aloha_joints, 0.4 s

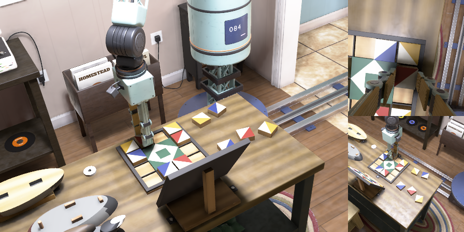R joints 53 53 93 0 35 38, 546 -671 54, 0 1 -100, -100 1 0, 47. Torso joints 146. Camera 1565 -1041 944, -71 34 -61, 49 87 -9
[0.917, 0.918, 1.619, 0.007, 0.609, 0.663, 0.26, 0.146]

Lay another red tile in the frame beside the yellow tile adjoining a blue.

[0.917, 0.930, 1.622, 0.007, 0.590, 0.662, 0.23, 0.147]
